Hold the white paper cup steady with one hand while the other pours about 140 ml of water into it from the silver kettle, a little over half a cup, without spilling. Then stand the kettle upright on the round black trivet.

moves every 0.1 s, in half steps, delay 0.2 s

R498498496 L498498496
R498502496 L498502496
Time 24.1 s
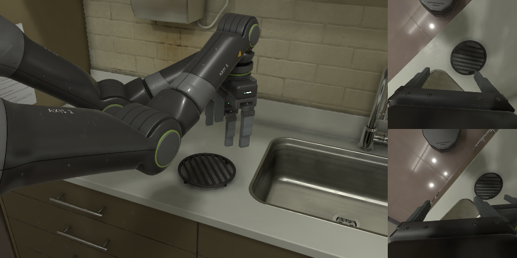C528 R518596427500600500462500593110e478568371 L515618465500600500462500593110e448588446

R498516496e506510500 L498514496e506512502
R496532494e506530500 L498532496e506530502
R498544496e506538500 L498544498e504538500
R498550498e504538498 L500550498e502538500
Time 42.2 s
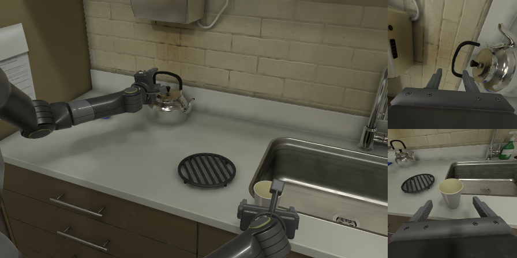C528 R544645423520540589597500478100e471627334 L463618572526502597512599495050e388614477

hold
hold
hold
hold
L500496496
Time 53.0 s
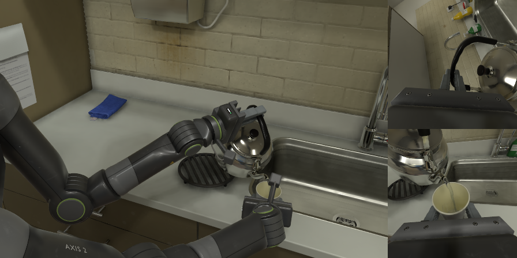C528 R547653440520541589597500477055e479616346 L542597459587491549485588544009e429632413

hold
hold
hold
hold
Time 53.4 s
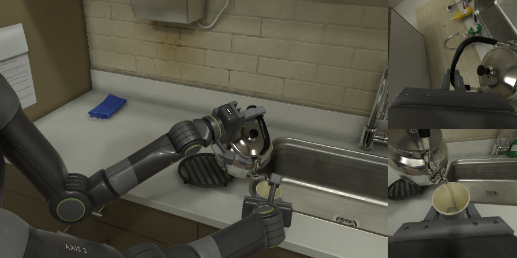C528 R547653440520541589597500477055e479616346 L542598459587491549485588544009e429632414

L498490492506500498500
L500488488508500498500
L500490486508500502500
L500490486510500502500
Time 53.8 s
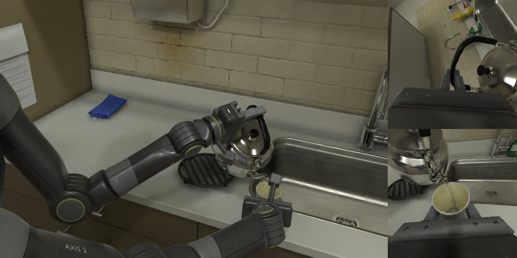C528 R547653440520541589597500477055e479616346 L542597458587489548485588546009e429632413

L500490488510500502500
L500490492508500502500
hold
hold
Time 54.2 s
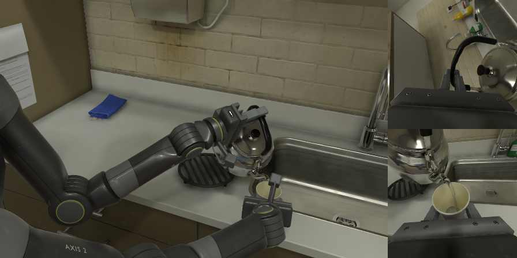C528 R547653440520541589597500477055e479616346 L543596456587489548484585549009e430632411

hold
hold
hold
hold
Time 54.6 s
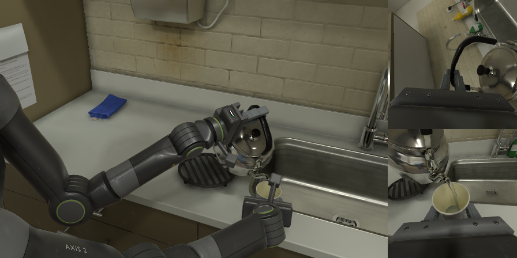C528 R547653440520541589597500477055e479616346 L543596456587489548484585549009e430632411

L496494496
hold
hold
hold
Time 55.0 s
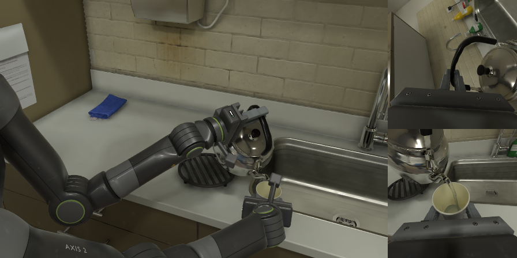C528 R547653440520541589597500477055e479616346 L543596456587489548483585550009e429632411

hold
hold
hold
hold
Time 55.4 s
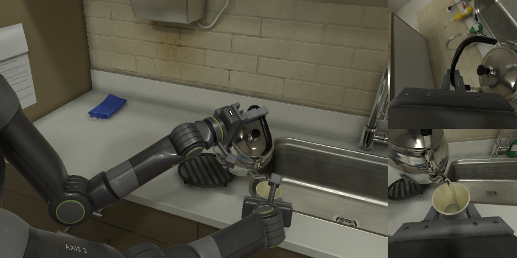C528 R547653440520541589597500477055e479616346 L543596456587489548483585550009e430632411

hold
hold
hold
hold
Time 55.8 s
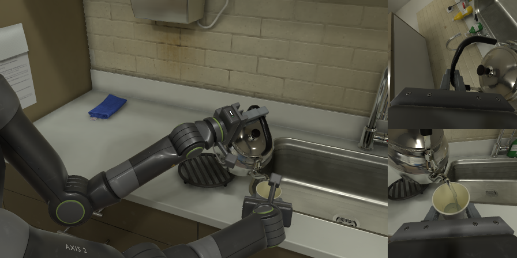C528 R547653440520541589597500477055e479616346 L543596456587489548483585550009e430632411

hold
hold
hold
hold
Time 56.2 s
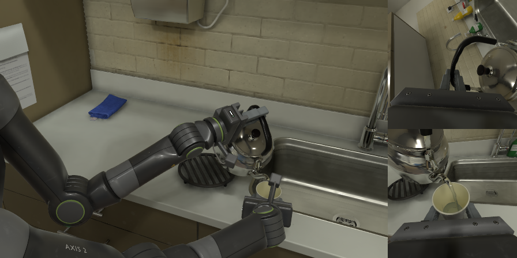C528 R547653440520541589597500477055e479616346 L543596456587489548484585550009e430632411

hold
hold
hold
hold
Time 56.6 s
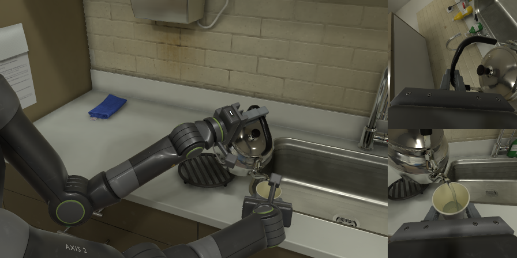C528 R547653440520541589597500477055e479616346 L543596456587489548483585550009e430632411

hold
hold
hold
hold
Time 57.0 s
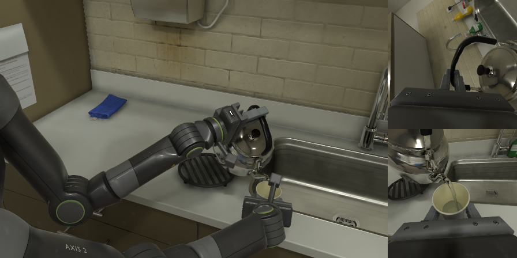C528 R547653440520541589597500477055e479616346 L543596456587489548483585550009e430632411

hold
hold
hold
hold
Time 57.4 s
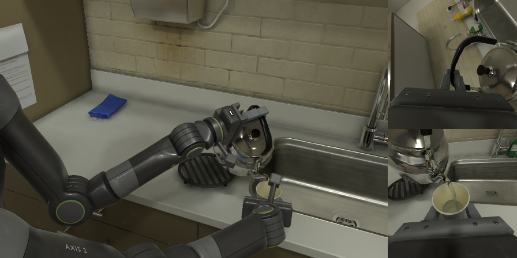C528 R547653440520541589597500477055e479616346 L543596456587489548483585550009e430632411

hold
hold
hold
hold
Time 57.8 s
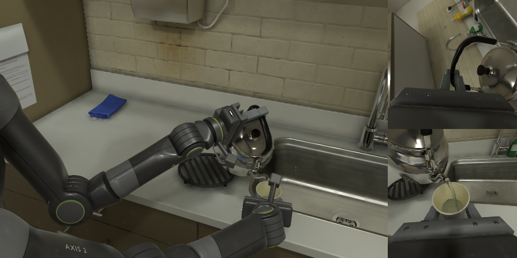C528 R547653440520541589597500477055e479616346 L543596456587489548483585550009e430632411

hold
hold
hold
hold
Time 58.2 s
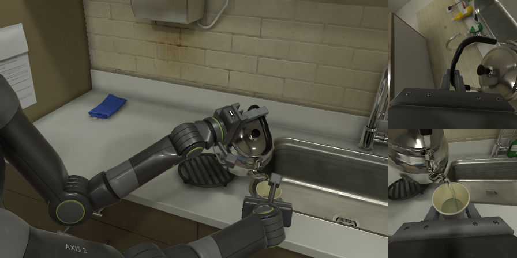C528 R547653440520541589597500477055e479616346 L543596456587489548483585550009e430632411

hold
hold
hold
hold
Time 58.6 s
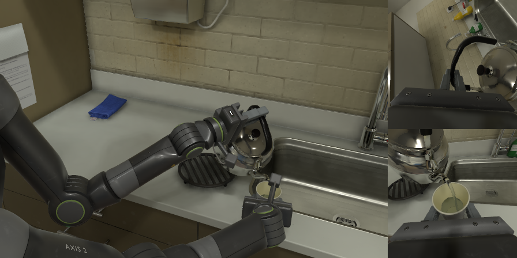C528 R547653440520541589597500477055e479616346 L543596456587489548483585550009e430632411

hold
hold
hold
hold
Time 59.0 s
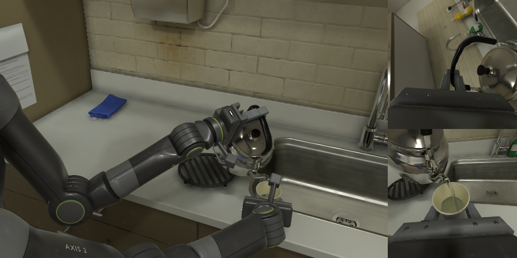C528 R547653440520541589597500477055e479616346 L543596456587489548483585550009e430632411

hold
hold
hold
L496492498
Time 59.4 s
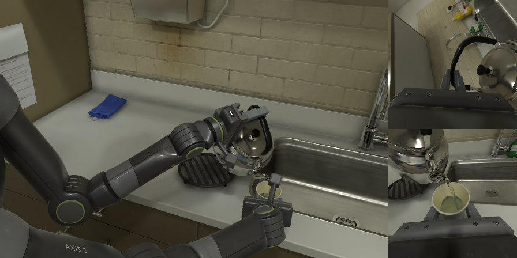C528 R547653440520541589597500477055e479616346 L543596456587489548483585550009e430632411

L494494504500500498500
L492494510494500496500
L490494518488500494500
L488494522484500494500
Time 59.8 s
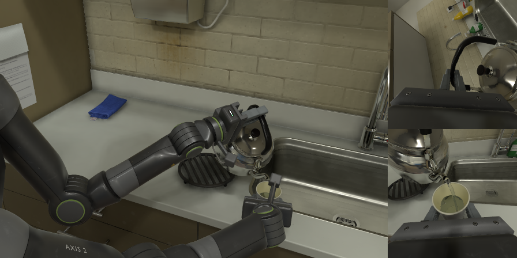C528 R547653440520541589597500477055e479616346 L542596457587489548485587547009e429632413

L486496526482500492500
L486500528480500492500
L488502526478500492500
R496494496 L488502524478500492500
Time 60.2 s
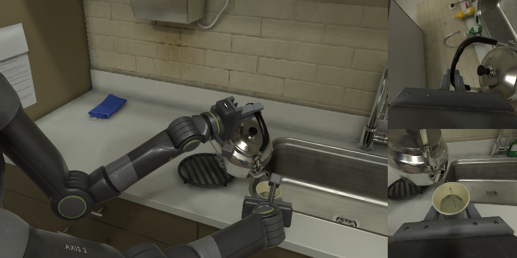C528 R547653440520541589597500477055e479616346 L540597464587493550490594532009e428632418

L488502524480500490500
L488504522480500492500
L486508522478500492500
L482508524476498490500
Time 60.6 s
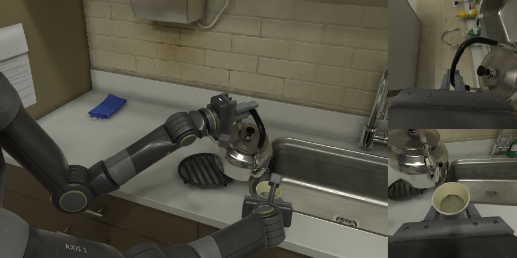C528 R547653440520541589597500477055e479616346 L538599470586497550495599515009e426633424

L468508536476492490500
L450508546476486490500
L430504555482480490500
L417498559490476492500
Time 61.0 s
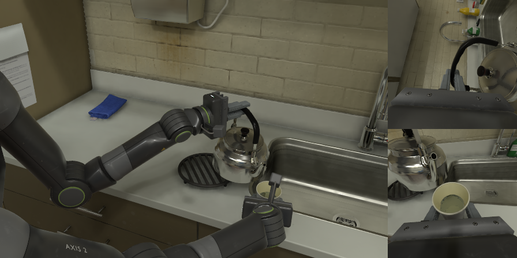C528 R547653440520541589597500477055e479616346 L532603478583501555502600495009e422634429

L412494555496472496500
L416498547500472498500
L434510529500478498500
L456524512498484496500
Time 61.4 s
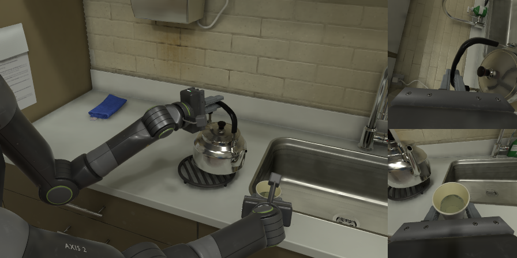C528 R547653440520541589597500478055e479616346 L513604491571502570506599492009e412637434

L478530502
L492528496
L496522496500498500500
R496494496500500498540 L498518496496500500540
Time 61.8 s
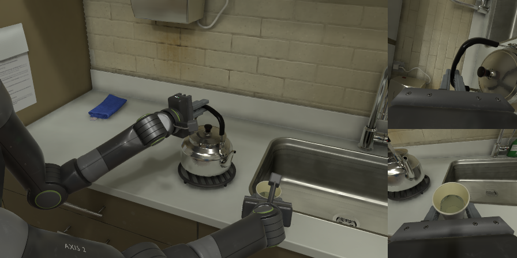C528 R547653440520541589597500477055e479616346 L508611493566501575508599491009e406639431

R494494496500500498540 L498510496496500500540
R494496496500500500540 L498500496498500500540
R496496496500500500540 L498498496500500500536
R498498496500500500530
